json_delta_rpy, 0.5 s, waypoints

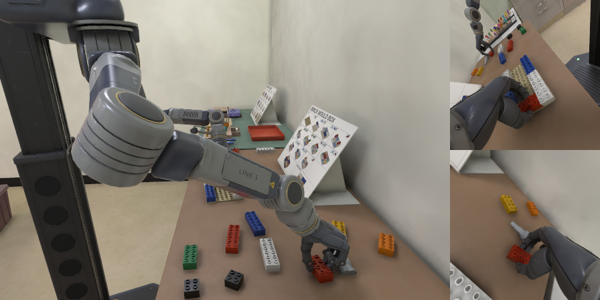R 459 -445 22, 0 0 -100, 99 -12 0, 28, tips 15 22 124, 24 66 126, 7 65 125, -10 41 66, -22 39 60. L 414 109 27, -1 -1 -100, 21 98 -1, 25, tips 15 -27 124, 23 -67 125, 6 -67 124, -10 -43 56, -22 -42 51. Base. Camera 97 -820 465, 33 89 -32, 93 -36 -3

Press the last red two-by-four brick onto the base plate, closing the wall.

{"right": {"position": {"x": -0.1, "y": 0.3, "z": 5.2}, "grip": 0.11, "thumb": {"thumb_x": 3.4, "thumb_y": 38.9, "thumb_z": -14.0}, "index": {"index_x": -2.0, "index_y": -16.0, "index_z": -6.0}, "middle": {"middle_x": -1.0, "middle_y": -19.0, "middle_z": -8.0}, "ring": {"ring_x": 0.1, "ring_y": -0.1, "ring_z": -5.2}, "little": {"little_x": 1.5, "little_y": 1.1, "little_z": -5.2}}, "left": {"position": {"x": 0.1, "y": 0.3, "z": 0.5}, "rotation": {"roll": 0.1, "pitch": 0.0, "yaw": 0.2}, "grip": 0.13, "thumb": {"thumb_x": 0.0, "thumb_y": 1.1, "thumb_z": 0.0}, "index": {"index_x": 0.1, "index_y": -1.0, "index_z": 0.0}, "middle": {"middle_x": 0.1, "middle_y": -1.0, "middle_z": 0.0}, "ring": {"ring_x": -0.4, "ring_y": 0.5, "ring_z": -0.2}, "little": {"little_x": 0.7, "little_y": 0.8, "little_z": 0.7}}, "base": {"forward": 0.0, "left": 0.1, "turn_left": 0.0}}
